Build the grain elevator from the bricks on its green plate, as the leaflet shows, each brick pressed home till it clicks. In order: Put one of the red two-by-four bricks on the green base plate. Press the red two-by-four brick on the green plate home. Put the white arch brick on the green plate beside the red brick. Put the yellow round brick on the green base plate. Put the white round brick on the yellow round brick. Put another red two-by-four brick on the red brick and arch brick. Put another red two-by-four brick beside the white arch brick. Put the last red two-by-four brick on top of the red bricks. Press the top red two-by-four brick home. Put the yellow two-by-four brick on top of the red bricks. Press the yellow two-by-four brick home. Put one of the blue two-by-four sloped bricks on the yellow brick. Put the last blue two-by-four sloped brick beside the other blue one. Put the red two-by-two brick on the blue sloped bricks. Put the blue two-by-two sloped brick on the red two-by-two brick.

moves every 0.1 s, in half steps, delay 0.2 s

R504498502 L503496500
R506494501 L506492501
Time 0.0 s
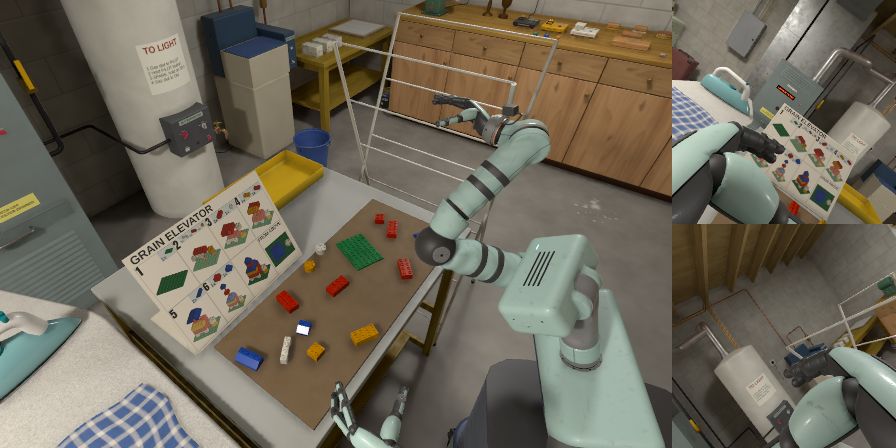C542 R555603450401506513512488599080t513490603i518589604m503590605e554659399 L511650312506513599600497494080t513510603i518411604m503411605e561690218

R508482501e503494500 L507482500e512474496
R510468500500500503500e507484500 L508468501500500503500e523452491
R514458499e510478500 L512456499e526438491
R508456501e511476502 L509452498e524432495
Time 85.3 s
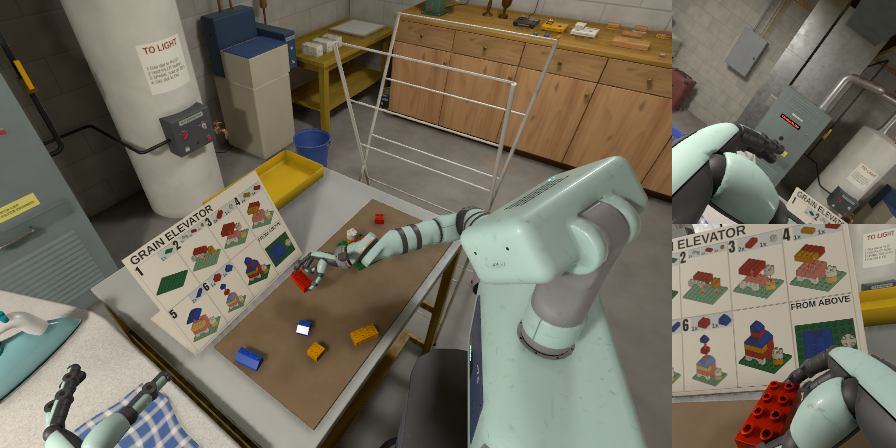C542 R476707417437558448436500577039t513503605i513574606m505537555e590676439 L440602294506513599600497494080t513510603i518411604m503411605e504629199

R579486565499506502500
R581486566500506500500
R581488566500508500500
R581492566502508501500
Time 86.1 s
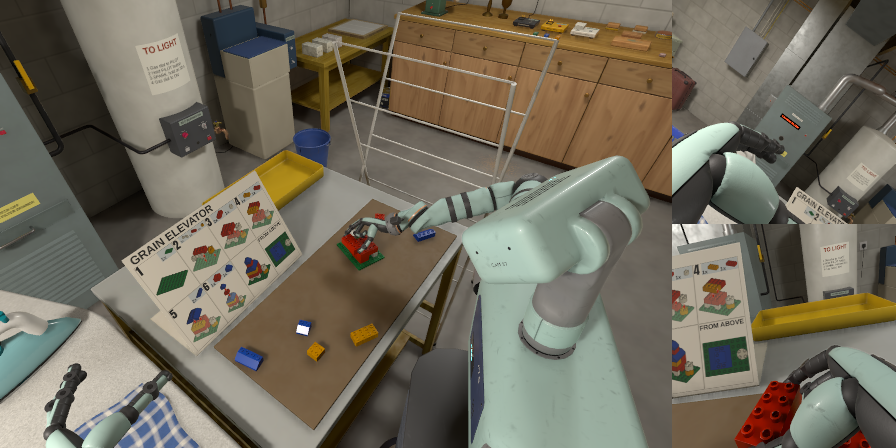C542 R510702446432557454444500583039t513503605i513574606m505537554e621650438 L440602294506513599600498494080t513510603i518411604m503411605e504629199

R512514511
hold
R503500499
hold
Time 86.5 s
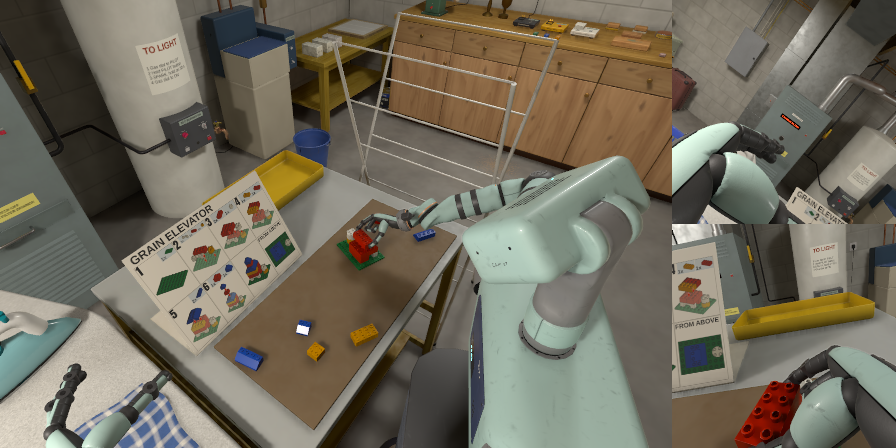C542 R517705452431557456446500584040t513503605i513574606m505538553e624648436 L440602294506513599600497494080t513510603i518411604m503411605e503629199

hold
R493498496
R487502491
R488504492500498500500
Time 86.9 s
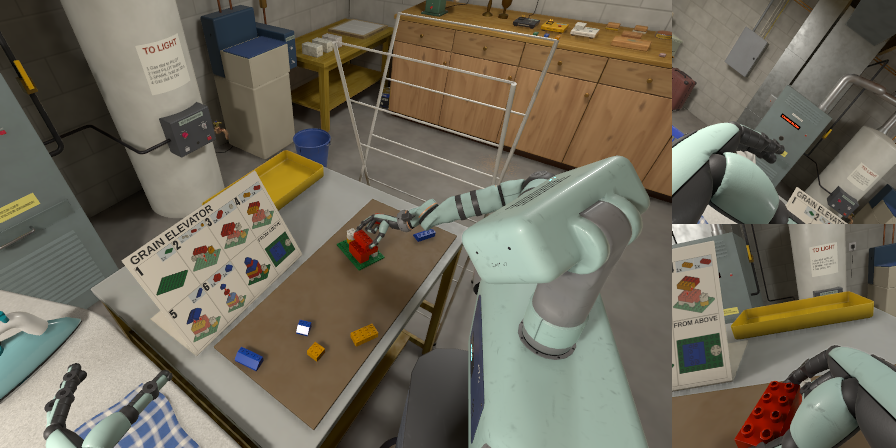C542 R517705452431557456446500584040t513503605i513574606m505538553e624649436 L440602294506513599600498494080t513510603i518411604m503411605e503629199

R493502496
R497502498
R499502497
R501502498
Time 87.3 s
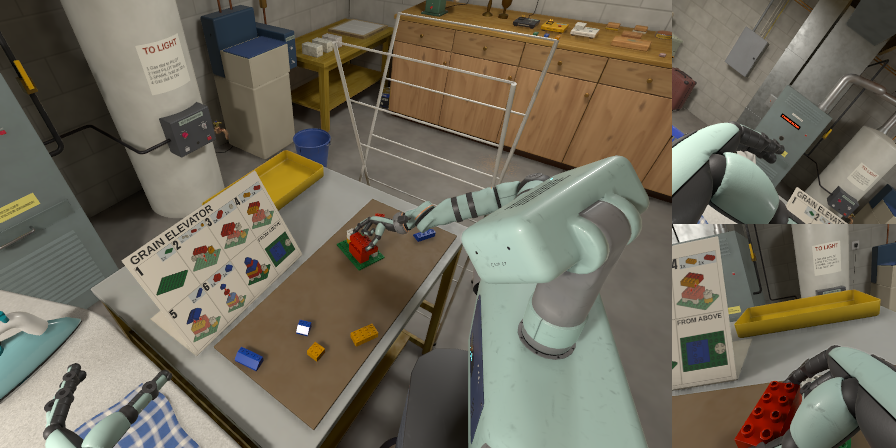C542 R515707451431557455446500584040t513503605i513574606m505538553e622651437 L440602294506513599600497494080t513510603i518411604m503411605e503629199

R501506498
R501506498
R503506499
Rt499515499
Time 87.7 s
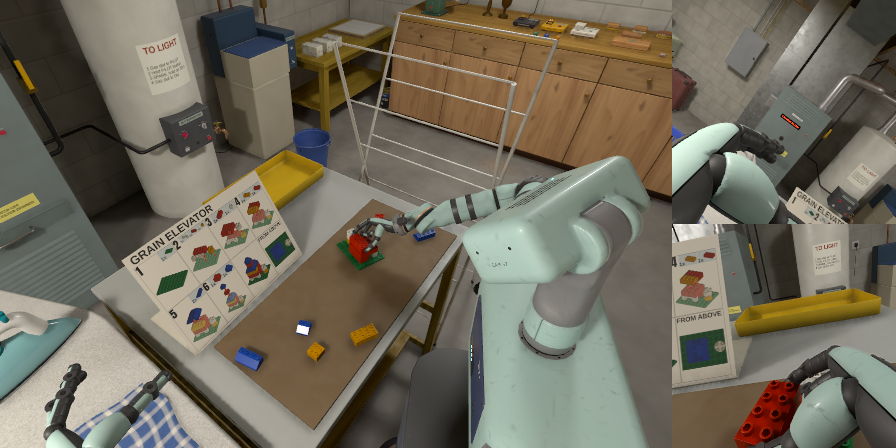C542 R514708451431557455446500584040t514503605i513574606m505538553e622652437 L440602294506513599600498494080t513510603i518411604m503411605e503629199

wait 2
R501500498t497515499
R501500496
R501500496
R501500496
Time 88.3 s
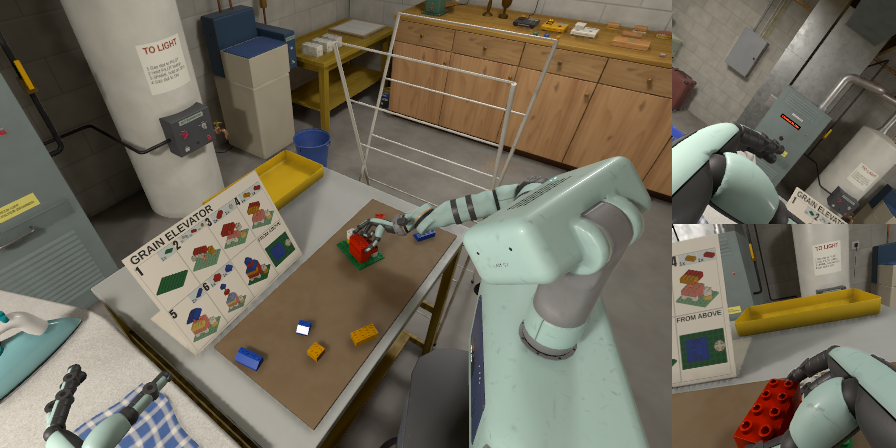C542 R514708451431557455446500584040t514504604i513575606m505538553e622653437 L440602294506513599600497494080t513510603i518411604m503411605e503629199

hold
R501502498
hold
R501502498
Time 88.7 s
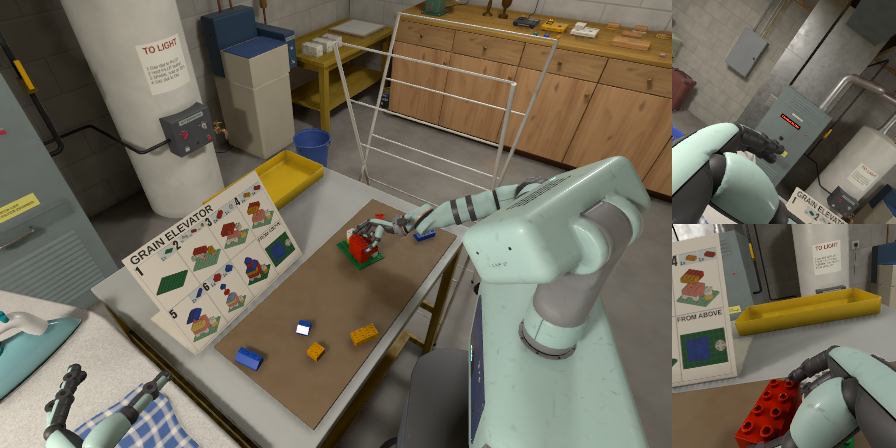C542 R514708450431557455446500584039t513504604i513575606m505538553e622653436 L440602294506513599600497494080t513510603i518411604m503411605e503629199

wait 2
R501500498t499507500i500492500
R501498498t499500500i499500500
R502496501t500499500i500501500
R502494501t500498500i500501500
R501488498t500498500i500502500
R501480498t500498500i500503500
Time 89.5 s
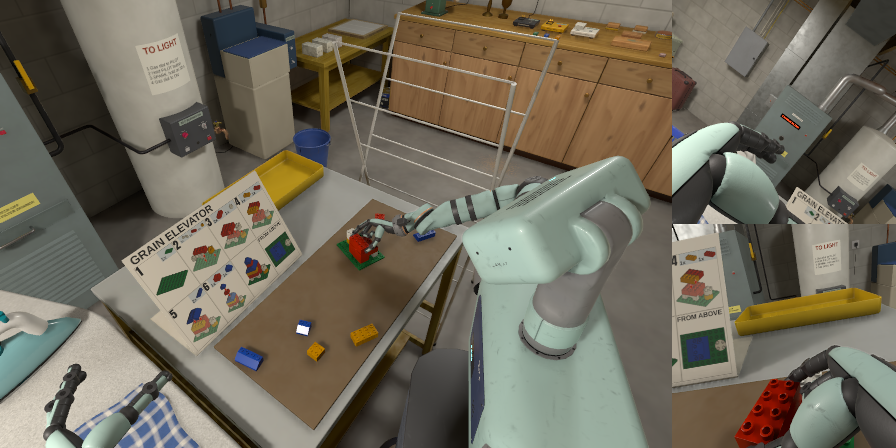C542 R514708450431557455446500584042t513503604i513576605m505538553e622653437 L440602294506513599600497494080t513510603i518411604m503411605e503629199

R503474499t500495500i500505500m500499504
R504470498i500503500m500500505
R509476489t499497500m500500505
R514484478m500500505
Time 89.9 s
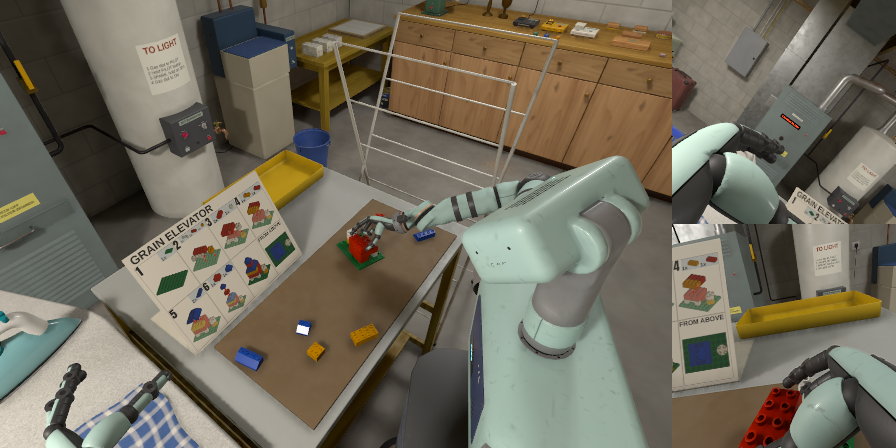C542 R514705450431557455446500584046t513500604i513580605m505538553e622650437 L440602294506513599600498494080t513510603i518411604m503411605e503629199

R522490467m500499504
R528496461m500499504
R523502469
R514508483
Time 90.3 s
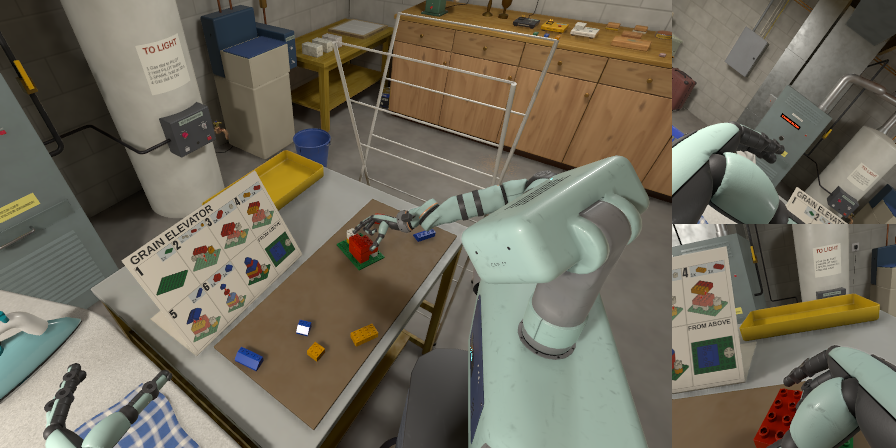C542 R517701446431557455446500584050t513497604i513581605m505537560e627648434 L440602294506513599600497494080t513510603i518411604m503411605e503629199

R506514494
R501520498
R501528498
R503534499i499500500
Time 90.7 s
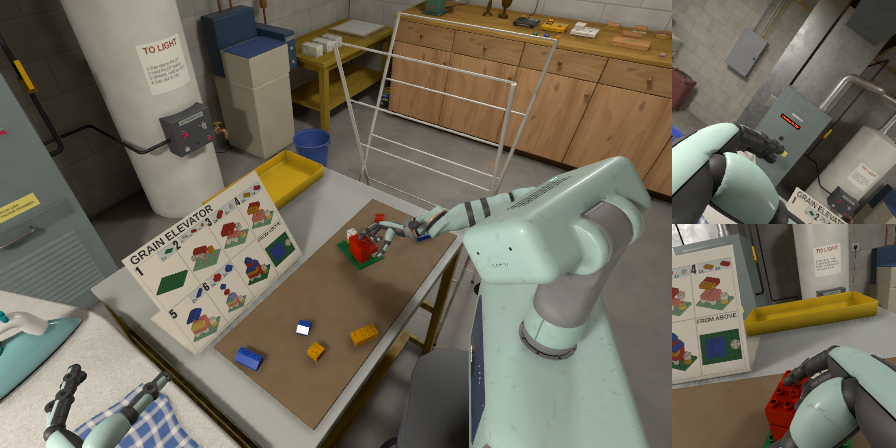C542 R520704442431557455446500584049t512497604i513581605m505536562e630651431 L440602294506513599600497494080t513510603i518411604m503411605e503629199

R502538501i497499500
R499542502i493497500
R495538504i489495500
Ri484492501
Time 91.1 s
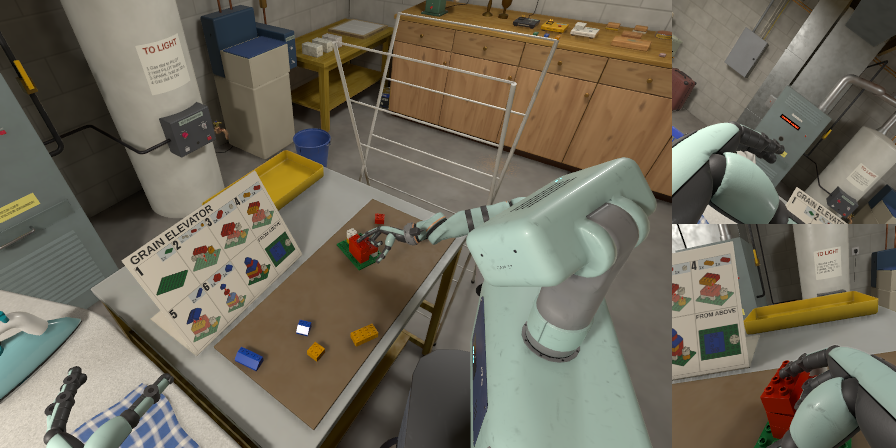C542 R521708441430556456446497584051t512497604i523585605m505536562e630657429 L441601293506513599600498494080t513510603i518411604m503411605e503629199

R491528506i481490502
R491524506i479488502
R489508505i478487502
R491488503i476485501
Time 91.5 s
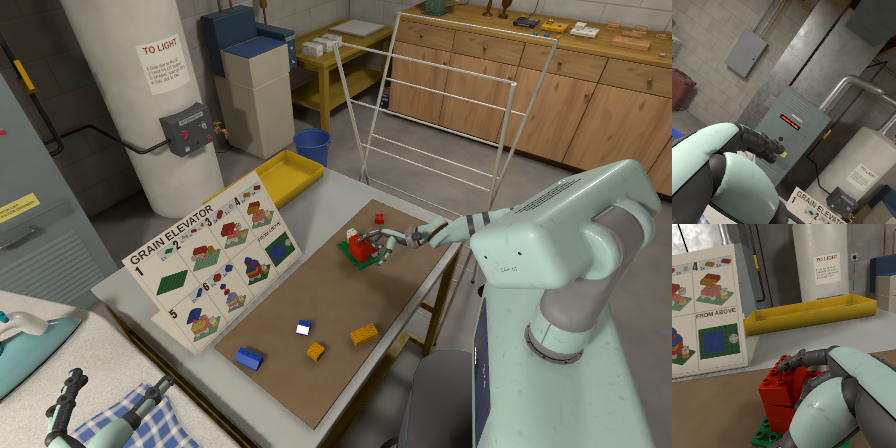C542 R522710441428555458446494584052t512497604i528588604m505536562e631660427 L441601293506513599600498494080t513510603i518411604m503411605e503629199

R493476503i478485500
R499472502i483486499
R504482501i488488499
hold
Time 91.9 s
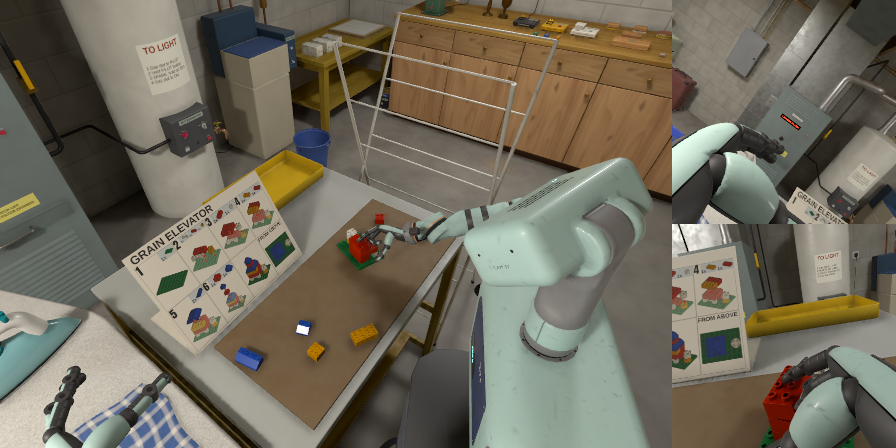C542 R520705441430556457445497584049t512497604i513581606m505536562e630656429 L440602293506513599600497494080t513510603i518411604m503411605e503629199

Ri493500499
Ri493503498
R500502500i494504498
R500522500i494504498
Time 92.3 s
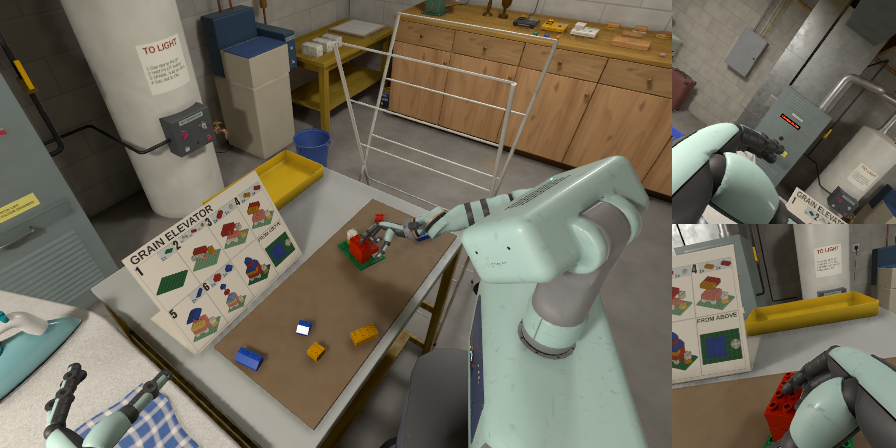C542 R520703442431557455445500584045t513497604i510573606m505536562e630652431 L440601294506513599600498494080t513510603i518411604m503411605e503629199

R502542501i495505498
R504554501i495505498
R501558503i492503498
R494550506
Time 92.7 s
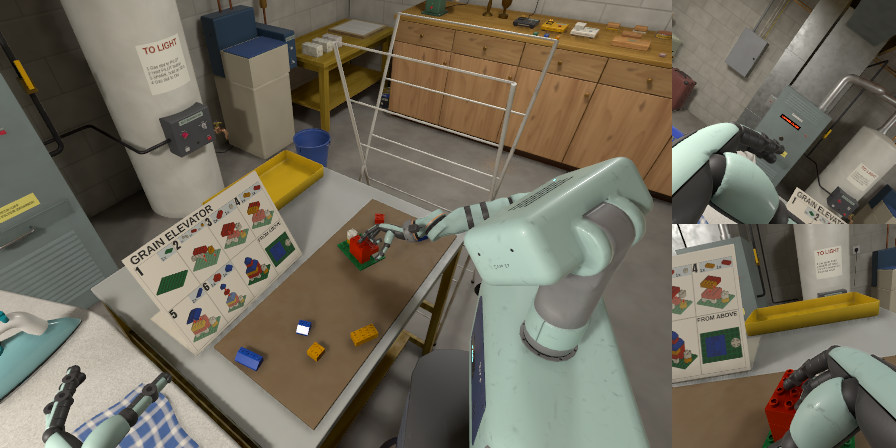C542 R521706441430557456445498584048t513497604i513579606m505536562e630655430 L441601293506513599600498494080t513510603i518411604m503411605e503629199

R487542508i483495500
Ri478493500
R485528504i475492500
R491502506498500499500t500501500i472491499 L489502509
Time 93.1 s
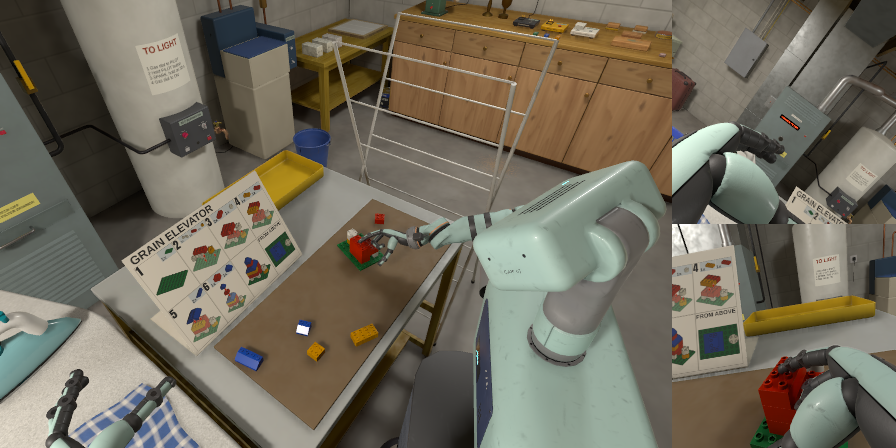C542 R523710441428555458446493584052t512497604i527586604m505536562e631661426 L442601292506513599600498494080t513510603i518411604m503411605e503629199

R492502504i470489499
Ri475490498
hold
Ri480491497
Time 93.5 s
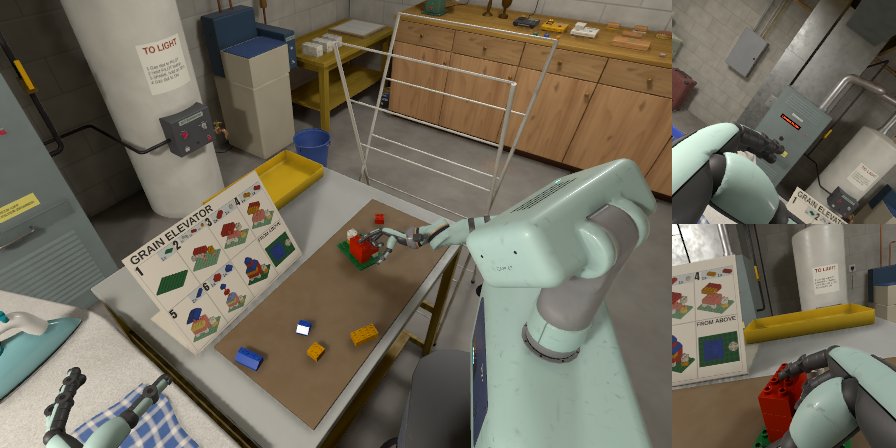C542 R521708442426554460447489584049t512497604i520582606m505536562e632663424 L440602293506513599600498494080t513510603i518411604m503411605e503630199

R500514507
R500502507t500499500i481490498
R498490499494494491500
R497478486494482491500
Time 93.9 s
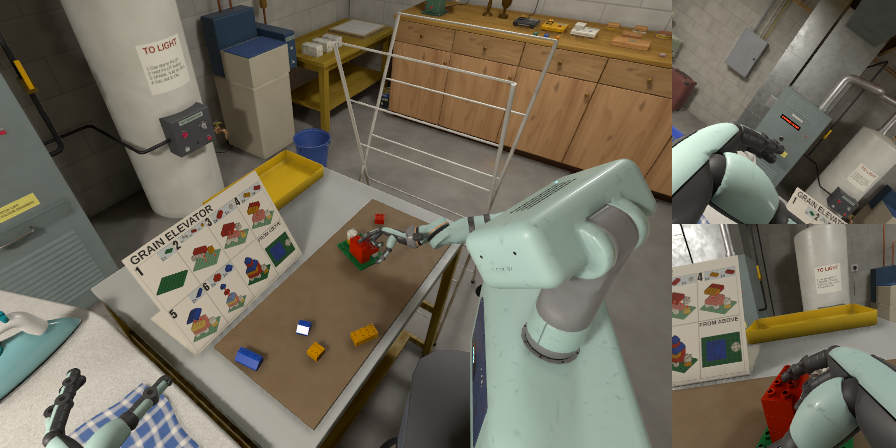C542 R521708441426554459446489584049t512498604i517583605m505536562e632662425 L441602293506513599600498494080t513510603i518411604m503411605e503629199

R494478469494468491500t500497500i488495499 L504496505
R484484448496456492500
R479494438498450492500i496504499
R479500433500448493500i501505499
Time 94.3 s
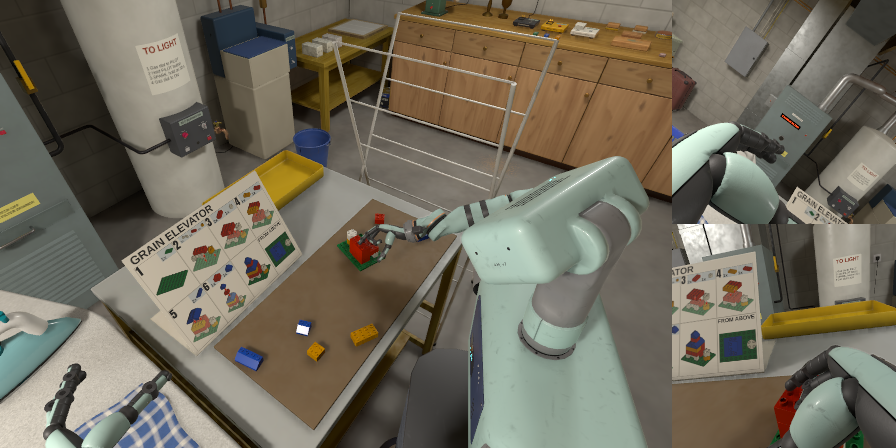C542 R520704438435556449435494575048t512496604i509578606m505536562e628649433 L440602294506514599600498494080t513510603i518411604m503411605e503629199

R481506435499448494500i503504499
R482508437501448496500
R482508437503448495500i503502500
R482510437503448495500
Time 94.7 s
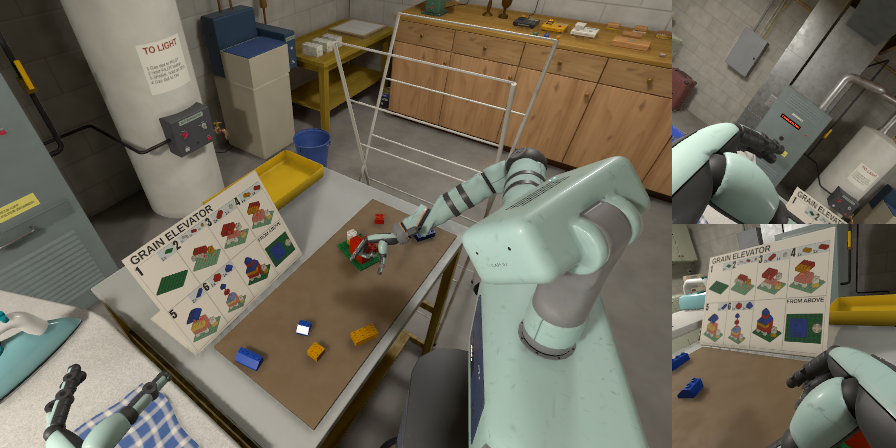C542 R516705423463559428411498545053t512494604i510583605m505536562e610635445 L440602294506513599600497494080t513510603i518411604m503411605e503629199

R483510436503448495500
R482510433503448495500
R482512433505448496500
R484514434505448496500
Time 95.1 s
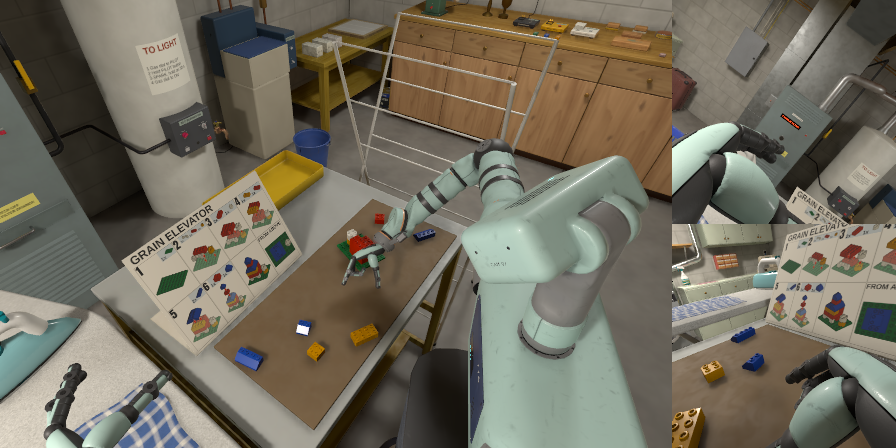C542 R513707409495561421400501507054t512494604i512586605m505536562e592634450 L440602294506514599600497494080t513510603i518411604m503411605e504629199

R487514441505454496500
R492512451506462499500
R497508464503472499500
R501504477502484501500
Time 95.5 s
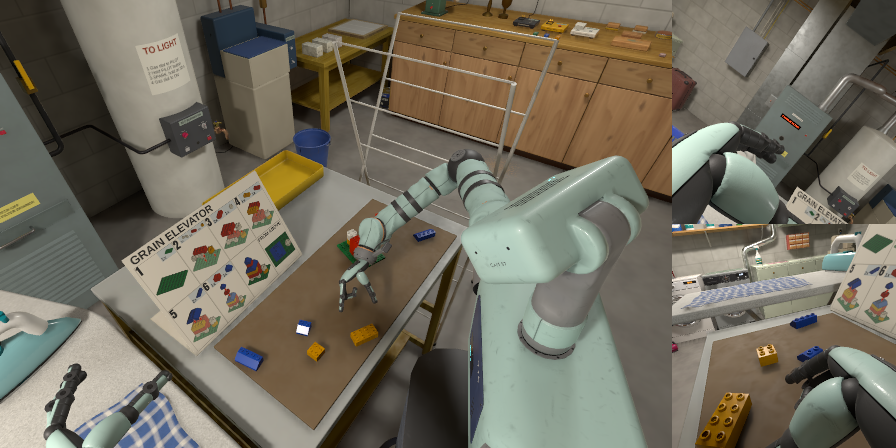C542 R510711395526563427405504470054t512494604i513585605m505536562e578642451 L440602294506514599600497494080t513510603i518411604m503411605e504629199

R503502488502492501500
hold
hold
R500498500
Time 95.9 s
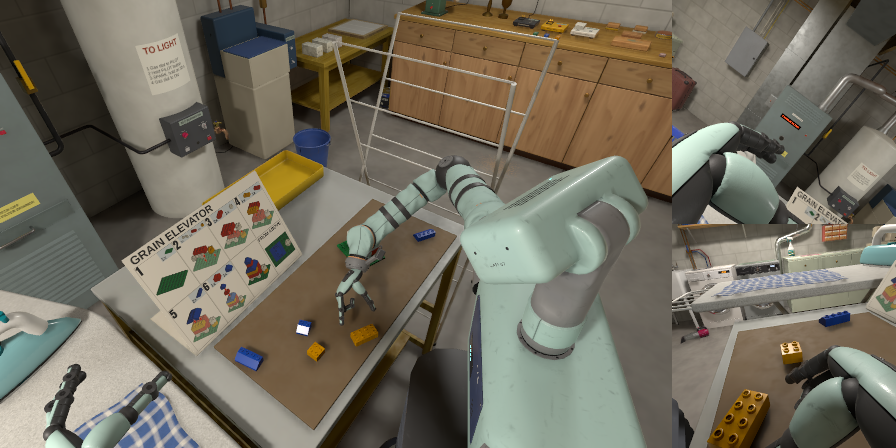C542 R510713390537564433410505456054t512494604i513585605m505536562e572646451 L440602294506513599600497494080t513510603i518411604m503411605e504629199

hold
R503500495
R505502489497500501500
R508508481496500502500
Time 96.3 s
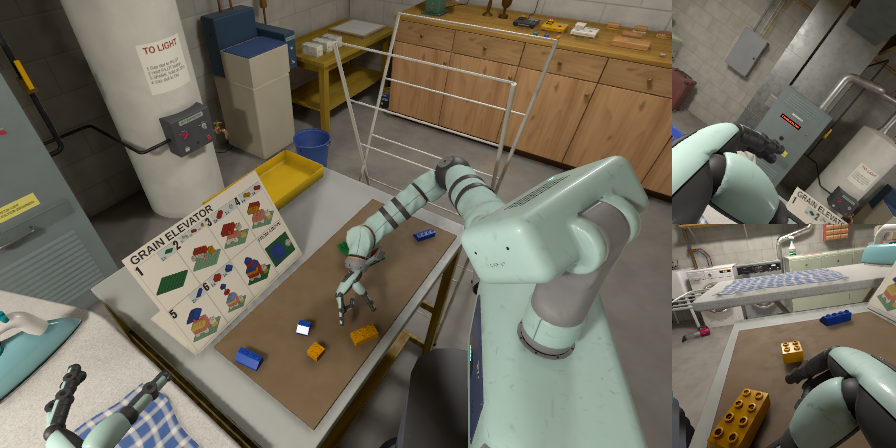C542 R510713390537564433410505456054t512494604i513585605m505536562e572646451 L440602294506513599600497494080t513510603i518411604m503411605e504629199

R513516473494502506500
R516518469
R514518471498500503500
R512514479t500506500i500495500
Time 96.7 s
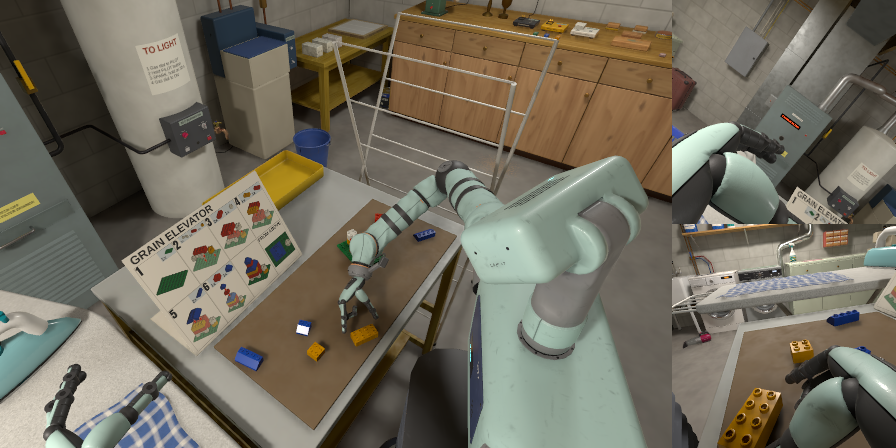C542 R512716385535563430410501456054t512494604i513585605m505536562e573649450 L440602294506513599600497494080t513510603i518411604m503411605e504629199

R508508488
R504504493t500506500i500496500
Rt500506500i500496500
Rt500506500i500495500
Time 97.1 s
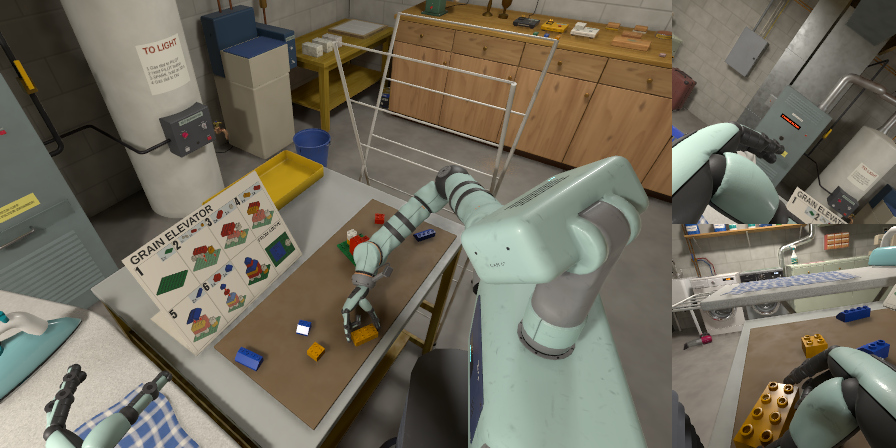C542 R514719381534563430410500456046t513499604i513580605m505536562e573652449 L440602294506513599600497494080t513510603i518411604m503411605e504629199

Rt500506500i500495500
Rt500506500i500495500
hold
Rt501510501i501490501m500500498
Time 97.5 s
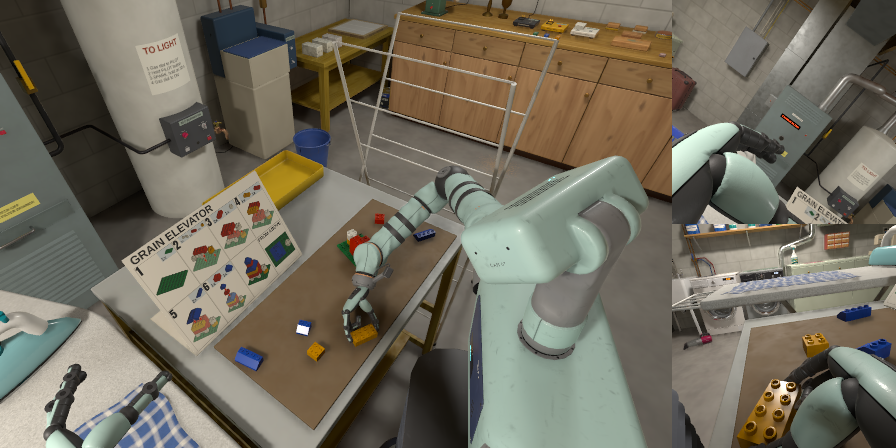C542 R514720381534563430410500456040t512504604i513577605m505536562e573653449 L440602294506513599600497494080t513510603i518411604m503411605e504629199

R502490501t501515500i501486501m500500497
R502478501e506492502
R504462508500508500500i501485500m500500497
R507446522500524500500m500500497
R513442542500536500500
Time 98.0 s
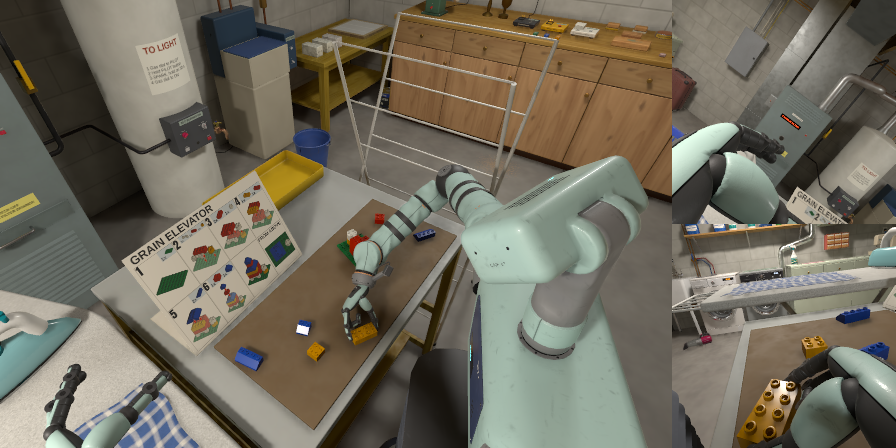C542 R514718381534563430410500456038t513505605i513576606m505537560e574652450 L440602294506513599600497494080t513510603i518411604m503411605e504629199

R518450563498542499500
R521462577497544501500i500486500m500500497
R519470583499544502500
R518478582500542500500
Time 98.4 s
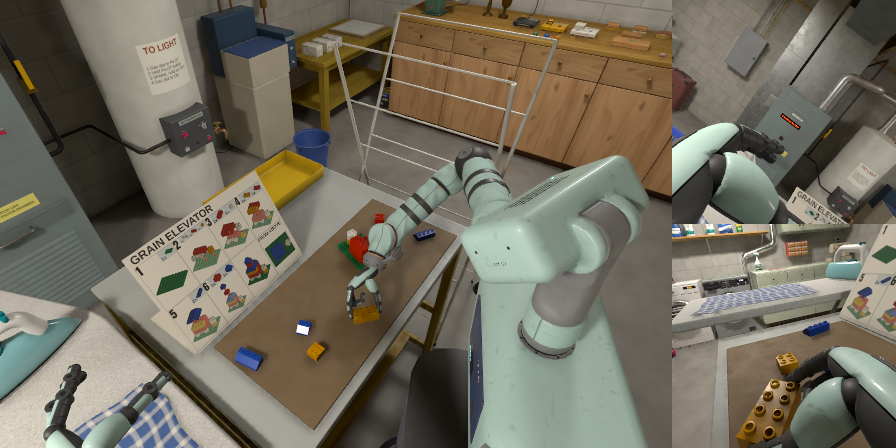C542 R515706390516563424402501480038t513505605i513576606m505537557e586637451 L440602294506513599600497494080t513510603i518411604m503411605e504629199

R517484572500538500500
R519486565497534501500m500501499e494434487
R517488557497530501500e435410486
R512490558500532500500
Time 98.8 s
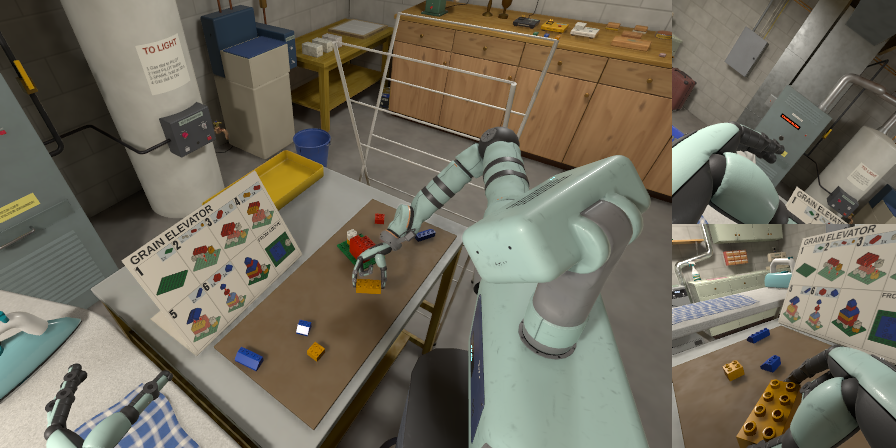C542 R518701408492563423401501511038t513505605i513576606m505537554e595624448 L440602294506513599600498494080t513510603i518411604m503411605e504629199

R510490564502534501500
R516490573502538501500
R521492584502542501500
R522494587502544501500
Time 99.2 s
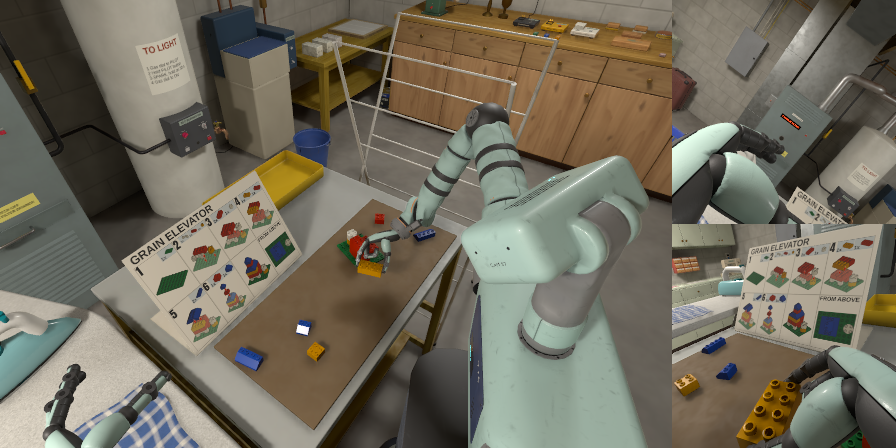C542 R520700421474562426406501534039t513505605i513576606m505538553e583607445 L440602294506513599600497494080t513510603i518411604m503411605e504629199

R519498587502546501500
R516502585500546500500
R513508578500544500500
R510516564502536501500
